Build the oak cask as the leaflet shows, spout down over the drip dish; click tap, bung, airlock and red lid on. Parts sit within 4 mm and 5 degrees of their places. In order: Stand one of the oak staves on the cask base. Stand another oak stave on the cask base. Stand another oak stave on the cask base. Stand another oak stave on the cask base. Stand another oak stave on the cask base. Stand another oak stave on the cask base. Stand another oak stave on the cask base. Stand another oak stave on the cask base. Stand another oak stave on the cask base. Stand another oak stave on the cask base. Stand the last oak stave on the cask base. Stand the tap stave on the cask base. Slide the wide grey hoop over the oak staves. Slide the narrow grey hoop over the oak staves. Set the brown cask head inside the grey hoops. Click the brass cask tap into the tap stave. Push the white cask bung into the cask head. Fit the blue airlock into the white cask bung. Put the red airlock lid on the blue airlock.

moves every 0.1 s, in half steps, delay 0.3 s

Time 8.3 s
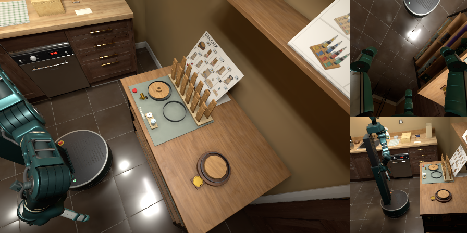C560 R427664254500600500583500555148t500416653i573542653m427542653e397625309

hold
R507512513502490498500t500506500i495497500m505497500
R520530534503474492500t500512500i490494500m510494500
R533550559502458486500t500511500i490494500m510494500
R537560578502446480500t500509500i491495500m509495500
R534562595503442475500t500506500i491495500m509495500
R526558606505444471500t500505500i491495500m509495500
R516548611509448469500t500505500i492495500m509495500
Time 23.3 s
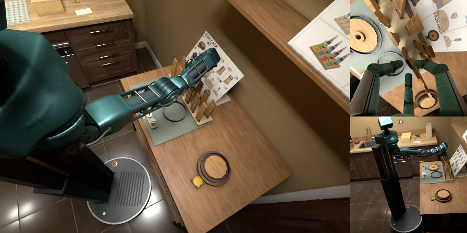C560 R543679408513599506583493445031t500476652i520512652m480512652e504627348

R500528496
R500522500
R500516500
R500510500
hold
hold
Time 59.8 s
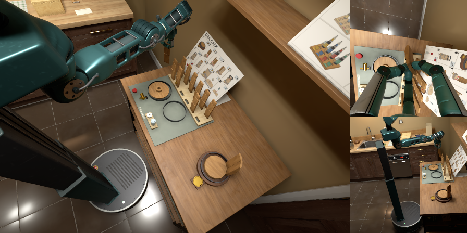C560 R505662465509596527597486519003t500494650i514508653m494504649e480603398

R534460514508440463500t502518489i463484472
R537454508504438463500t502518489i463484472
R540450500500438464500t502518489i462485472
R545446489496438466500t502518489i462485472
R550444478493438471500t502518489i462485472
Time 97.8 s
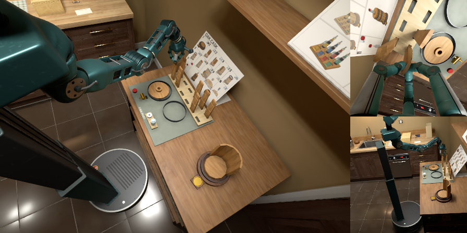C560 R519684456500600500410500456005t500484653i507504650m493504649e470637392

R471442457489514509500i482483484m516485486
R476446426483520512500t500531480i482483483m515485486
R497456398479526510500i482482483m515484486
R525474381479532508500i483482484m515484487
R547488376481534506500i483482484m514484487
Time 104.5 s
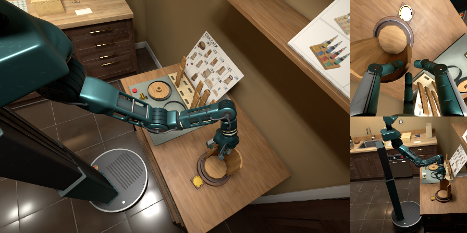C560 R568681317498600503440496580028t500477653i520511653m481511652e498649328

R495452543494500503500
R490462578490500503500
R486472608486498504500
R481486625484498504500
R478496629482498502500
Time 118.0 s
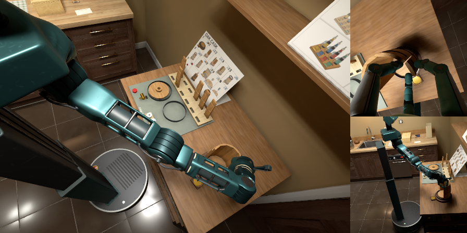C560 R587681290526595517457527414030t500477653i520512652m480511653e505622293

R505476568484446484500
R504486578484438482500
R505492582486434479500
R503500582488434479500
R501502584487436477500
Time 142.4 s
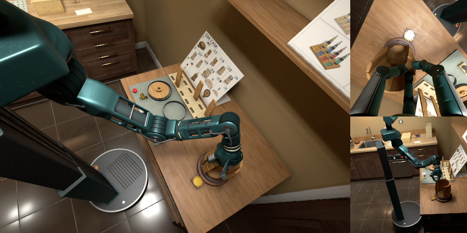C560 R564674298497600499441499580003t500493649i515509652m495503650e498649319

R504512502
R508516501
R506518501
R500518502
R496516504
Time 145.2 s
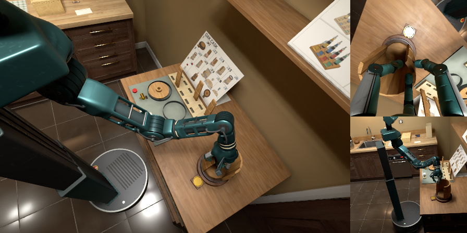C560 R564677301500600500443500582031t500476653i521512653m479512653e497650322

R505484620501492512500
R504490628501492510500
R502496629501490508500
R500500627501490506500
R500502627500490504500
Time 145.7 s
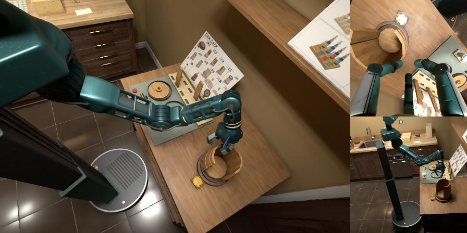C560 R565669324491600501439494579032t500476653i521512653m479512653e502643335

R498502629500488500500
R496502627500488498500
R494504627500488496500
R492502628501488492500
R490504628503486490500
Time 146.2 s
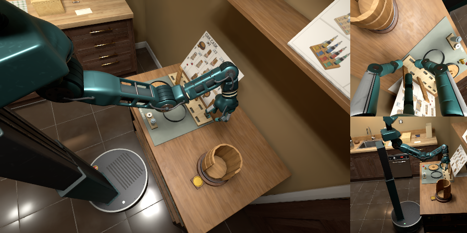C560 R565669354488599500433492573032t500476653i521512653m479512653e503638350

R489506624503486490500
R487510624505486487500
R487514622506486485500
R486520612506486485500
R490530592505488487500
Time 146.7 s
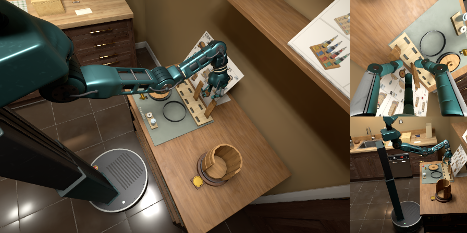C560 R562671391495600499423497564032t500476653i521512653m479512653e497630371

R493538567505492489500
R496540537503496494500
R500538514
R500532504
R500526502
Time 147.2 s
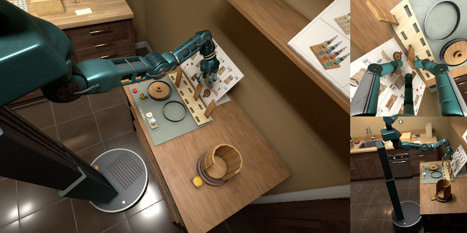C560 R560677414505600502417503556032t500476653i521512653m479512653e492626380

R500518500
R500510500
R500504500
R500502500
hold
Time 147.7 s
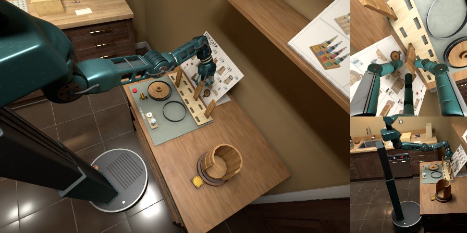C560 R560685416506600503417503556032t500476653i521512653m479512653e492625381

R500500500500498500500
hold
R500500500
hold
hold
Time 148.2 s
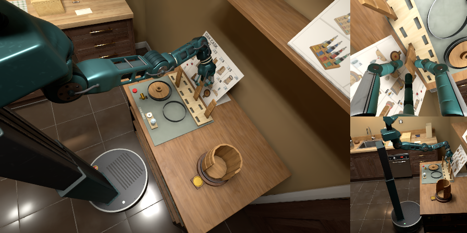C560 R560685416506600503417503555032t500476653i521512653m479512653e492626380

Rt500504500i497498500m503498500
Rt500506500i495497500m505497500
Rt500506500i495497500
Rt500506499i494497499m505497499
Rt500506499i494497499m505497499
Rt500505500i495497500m505497500
Rt500499500i499500500
Rt500508496i487493493m511494494
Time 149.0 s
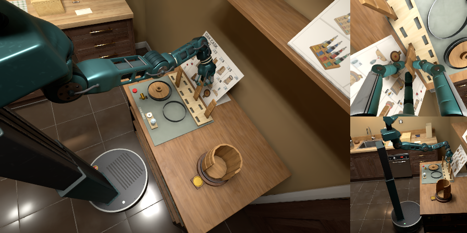C560 R560685416506600503417503555018t500484653i515509653m485509653e492626380

Rt500518489i476486482m522488484
Rt500525484i468481474m529483475
Rt500521486m526485478
Rt500517489m523487481
hold
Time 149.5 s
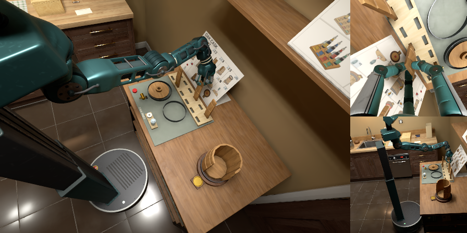C560 R560686416506600503417503555008t500489651i514508653m491505651e492626380

hold
hold
hold
R502498502
hold
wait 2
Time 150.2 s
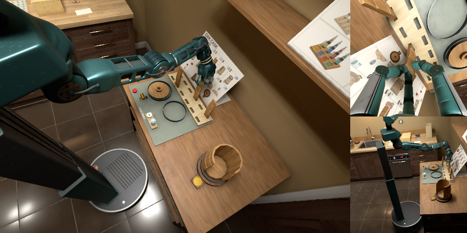C560 R560686416506600503417503555004t500493649i514508652m494504648e492625381

R498484498
R491468495
R489460491502502498500
R492458483502508498500
R515448468504520496500
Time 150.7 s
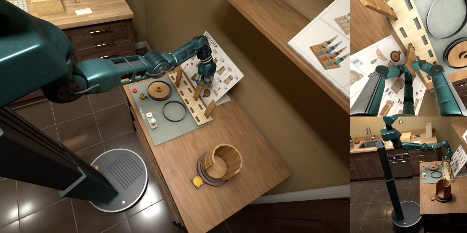C560 R559683416506600503417503555004t500493649i514508652m494504648e492626380

R541438455507534491500
R568436440511550489500
R583442427515560488500
R586452418519564486500
R579464415521566486500
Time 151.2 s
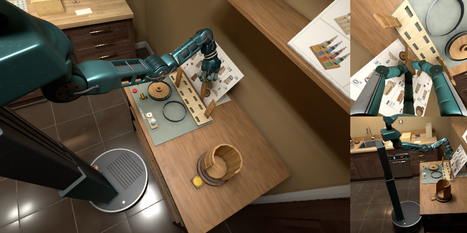C560 R564670409512599506428504569004t500493648i515508653m494504648e493628378

R565478416523566487500
R553486418527566489500
R542496421527566493500
R534500422528566495500
R526502425528566495500
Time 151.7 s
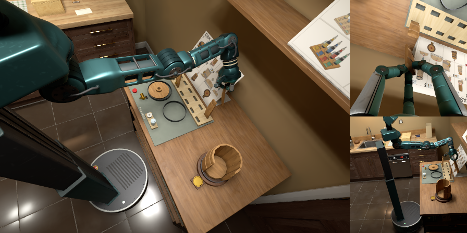C560 R586660385530594513485491598004t500493648i515508653m494504648e507611366

R522506425528566497500
R518506428528566497500
R518506428528566497500
R515510430528564497500
R517506430528566497500
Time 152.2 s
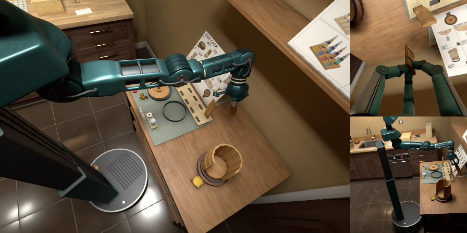C560 R593661366543589515541466585004t500493648i515508653m494504648e513605353

R515510432528566497500
R517506432530566495500
R517508432530564495500
R517506432530564495500
R519506434530564495500
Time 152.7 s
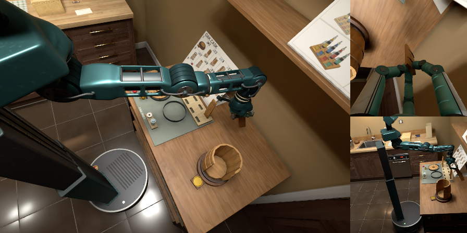C560 R598663347553585508578448536004t500493648i515508653m494504648e516605340

R519506434529564493500
R519504434529566493500
R517506434529566493500
R519504434531564491500
R519504434531564491500
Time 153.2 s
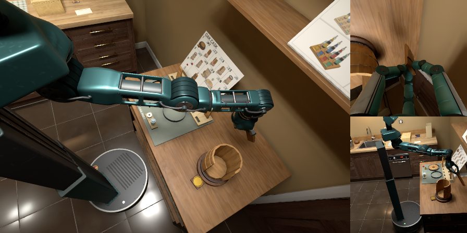C560 R603665329559581497578443474004t500493648i515508653m494504648e517606327

R517502434531564491500
R515502432531564491500
R511504430531562493500
R508500429531562493500
R500500426532562495500
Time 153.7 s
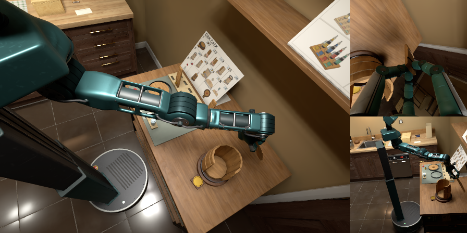C560 R607666312559579484542453422004t500493648i515508653m494504648e515611316

R492502422534562498500
R481502420534562502500
R471502419535562506500
R455506422535562510500
R444506430536560514500
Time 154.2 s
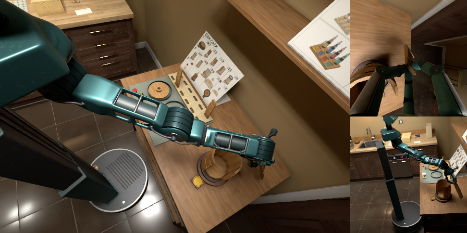C560 R607666294551583477494477403004t500493648i515508653m494504648e513614308

R430512445535558522500
R421514462533556527500
R422520500527552529500
R429524534524546532500
R452520556517534526500
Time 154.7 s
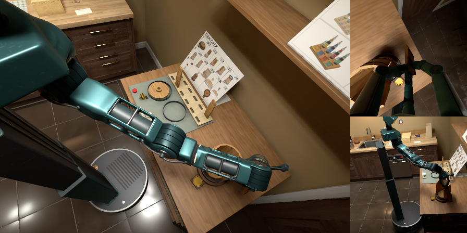C560 R590669276523596486441503419004t500493648i515508653m494504648e506624296

R472514555510520519500
R486508538505510510500
R492504521503506506500
R497502506
R498500502
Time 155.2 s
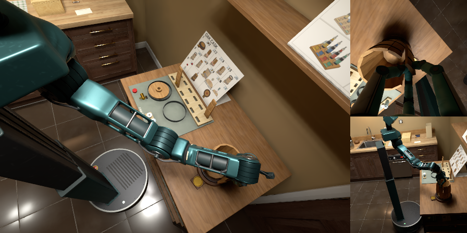C560 R578674286502600496422499438004t500493648i515508653m494504648e503633299

R500500500502500500500
hold
hold
hold
hold
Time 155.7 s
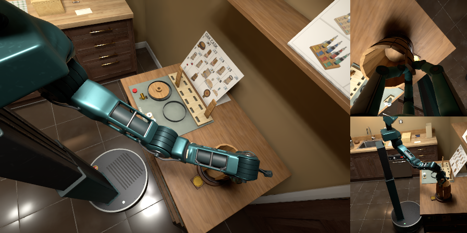C560 R577674287501600497420499440004t500493648i515508653m494504648e503634301

hold
R498498500
hold
R498500500
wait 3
R508502497496506502500
R514504496492508505500
R512506499492506503500
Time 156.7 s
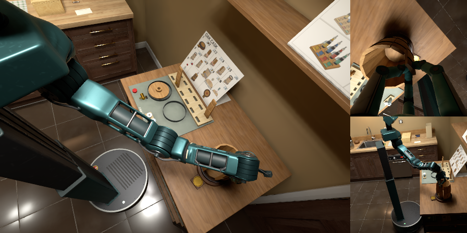C560 R577674287501600497420499439004t500493648i515508653m494504648e503634301

R506508503
R501512506
R499514508
R500518504
R502518500
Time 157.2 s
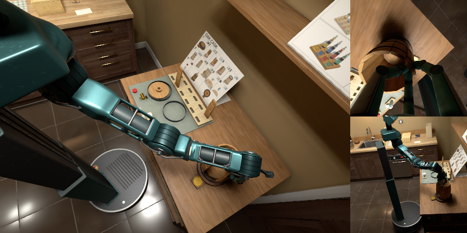C560 R579676287498600493418495443004t500493648i515508653m494504648e505632302

R504516498
R506514497
R504510500
R500508500
R500504500500500500500
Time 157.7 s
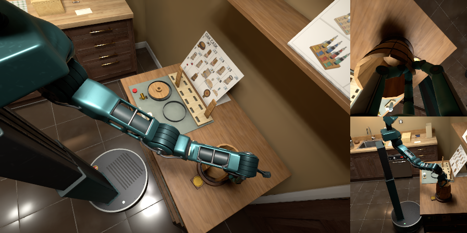C560 R580681287498600493418495443004t500493648i515508653m494504648e505632302

R500502500
hold
hold
Rt500513491i470483478m519489484
Rt500502497i483490489m507496494
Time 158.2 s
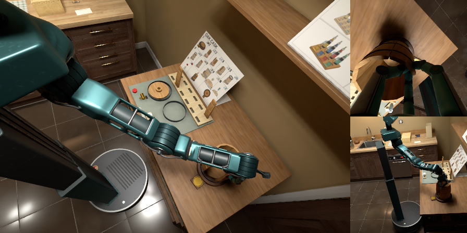C560 R580682287498600493418495443004t500493648i515508653m494504648e505632302

Rt500489503i499499498m492504502
Rt500485504i505503499m487508504
Rt500484505i505503500m485509505
Rt500489503i505503501m488507504
Rt500497501i502501501m496502502
Rt500501500m501500500
hold
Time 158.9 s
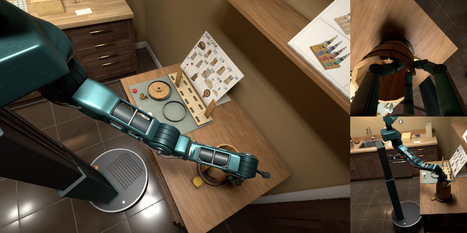C560 R580682287498600493418495443027t500478652i519511652m481511652e505632302

hold
hold
R500480500t500499500i501500500m499501500
R498460504
R500448520500500502500
R499452546
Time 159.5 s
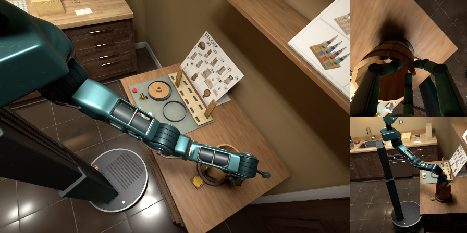C560 R580682287498600493418495443029t500477653i520512653m480511653e505632302

R499460583501498506500
R498474613
R498486629499498506500
R497494635498498504500
R495498635
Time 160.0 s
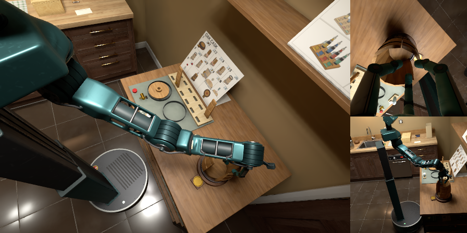C560 R580670299496600493419493442031t500476653i521512653m479512653e507632310

R490502632500498498500
R490504632500498496500
R488504632501500494500
R486506634503500492500
R486510632503500488500
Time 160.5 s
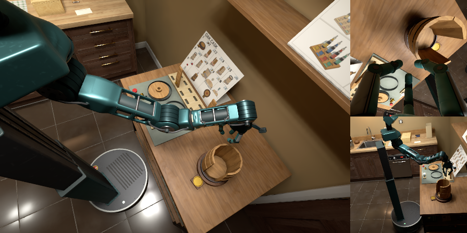C560 R579669330495600492420491441031t500476653i521512653m479512653e507636326

R484516629502500486500
R483522621504500485500
R485530600505500487500
R488538576503500490500
R493542545503498494500
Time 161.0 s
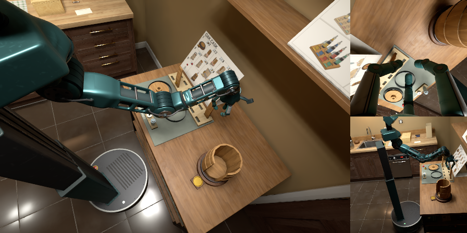C560 R576672365504600493419499441031t500476653i521512653m479512653e501642344

R496540521
R500534504502500498500
R500530500
R500520500
R500510500
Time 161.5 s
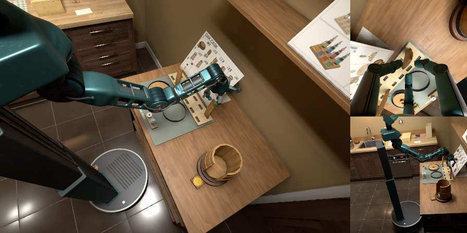C560 R573681382511599496420507441031t500476653i521512653m479512653e495648352

R500504500
hold
hold
hold
hold
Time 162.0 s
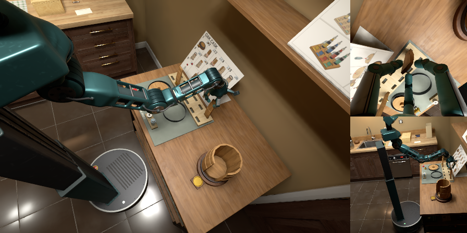C560 R573686383512599497420507441031t500476653i521512653m479512653e494649351

Rt500506500i495497500m505497500
hold
Rt500506500i495497500m505497500
Rt500506500i495497500m505497500
Rt500506500i495497500m505497500
Rt500504500i497498500m505497500
Rt500500499i500500499m505497499
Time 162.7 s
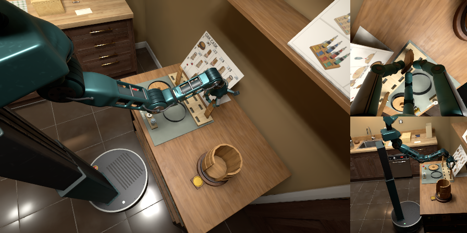C560 R573686383512599497420507441020t500482653i516509653m484509653e494649351

Rm505497500
Rt500508497i491495496m506496497
Rt500520491i479488488m517490488
Rt500528485i470483479m527484478
Rt500530481i471483477m528483476
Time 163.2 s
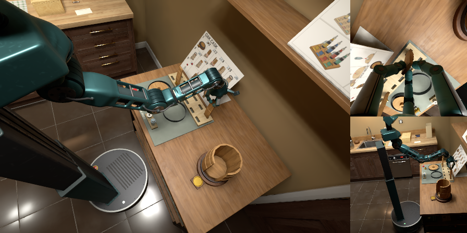C560 R573686382512599497420507441014t500483653i515508653m489506653e494649351

Ri475485480m524485480
Rt500531481i476485481m523486481
Ri477485481m522485481
Ri477485481m522485481
Ri478484481m521485481
R498492498t500531480i478484481m521484481
R492478497i478484481m521484481
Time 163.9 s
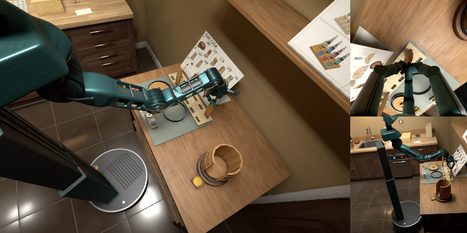C560 R573686382511599496420507441004t500483654i507504650m494503650e494649351

R487464493i478483481m520483481
R485458488i479483481m520483481
R489448475498498502500i479483481m520483481
R497432458497496506500i480483482m520482482
R508418441497492508500i480482482m519482482
R518410424495488509500t500531480i480482482m519482482
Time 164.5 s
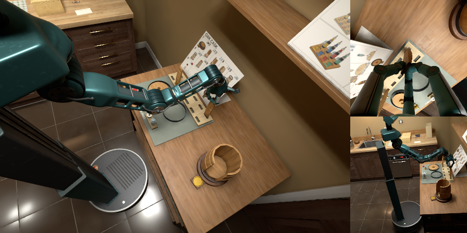C560 R571680381512599497420508441004t500484653i507504650m494503650e493650351

R523406411495486509500i480482482m519482482
R522406407495486509500t500532480i481482482m518482482
R522408405495484509500i481482482m518481482
R522412403497482506500i481482483m518481483
R519416399498482504500i481482483m517481483
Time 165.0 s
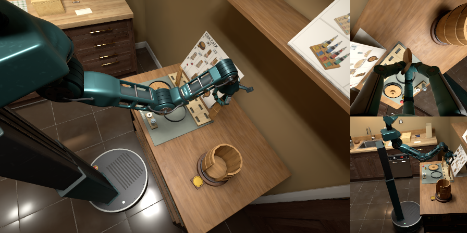C560 R573659365506600494425501434004t500484653i507504650m494503650e503639344

R517420394498482502500i482482483m517481483
R514432386498480498500i482482483m517481483
R511446380498478496500i482482483m516481483
R505480381498478496500t500532479i483481483m516481483
R502522385498476498500i483481484m516480484
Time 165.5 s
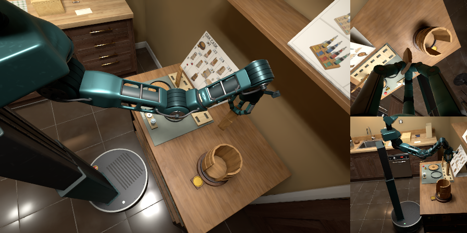C560 R579636339503600491436495423004t500484653i507504650m494503650e514619329

R495568400500476498500i483481484m516480484
R489598421502478498500i484481484m515480484
R481614438502482500500i484481484m515480484
R476616444502484500500i484481484m515480484
R468608445504486500500i485481485m514480485
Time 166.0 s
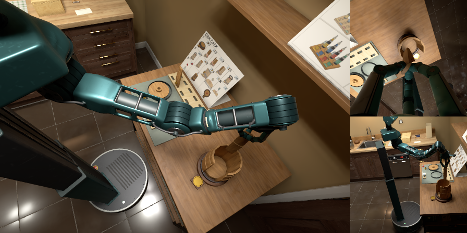C560 R580636309507599491453496412004t500484653i507504650m494503650e513614310

R464598446504490500500t500533479i485481485m514480485
R465578452504492500500i485481485m514479485
R470558463i486481485m513479485
R479534476502498502500i486481485m513479485
R489518487t500533478i486481485m513479485
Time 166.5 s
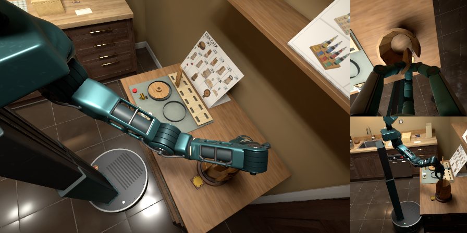C560 R572667292509600496466499406004t500484653i507504650m494503650e503634299

R495510494i486480486m512479486
R498504498i487480486m512479486
Ri487480486m512479486
Ri487480486m512479486
Ri488479486m512480486
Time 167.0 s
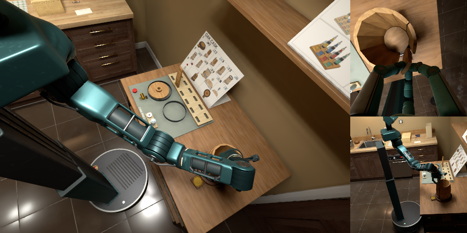C560 R569674287508600497468500405004t500484653i507504650m494503650e500636297

Ri488479486m512480486
Ri488479486m512480486
Ri488479486m512480487
Ri488479487m512480487
R504500496t499533478i489479487m512480487
R509500489500500498500i489479487m512480487
R511502487i489479486m512480486
R507506493500502498500i489479486m512480486
R504510502i489479487m512480487
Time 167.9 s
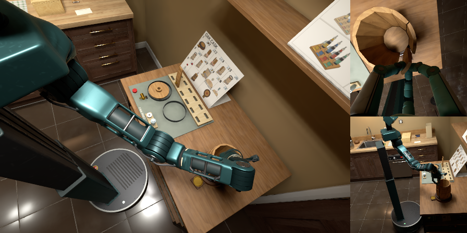C560 R569674287508600497468500405004t500484653i507504650m494503650e501635297

R503514508i489479487m512480487
R503516508t499534477i489479487m512480487
R502518502t499534477i489479487m512480487
R502518498t499534477i489479487m512480487
R504516496t499534477i489479487m512480487
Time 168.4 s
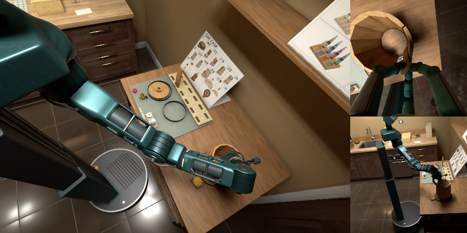C560 R571676286509600497467500406004t500484653i507504650m494503650e501635297

R504514496t499534477i489479487m512480487
R502510498t499534477i489479487m512480487
R500506500t499534477i489479487m512480487
Rt499534477i489479487m512480487
Rt499534477i489479487m512480487
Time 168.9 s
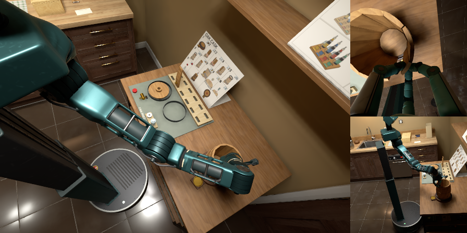C560 R572681285509600497467500406004t500484653i507504650m494503650e501635297

Rt499534477i489479488m512480487
Rt499534476i489479487m512480487
R500500502t499534476i490479487m512480487
R500496502t499534476i490479487m512480487
R498494502t499534477i490479488m512480487
Rt499534477i490479488m512480487
R496498502t499534477i490479488m512480487
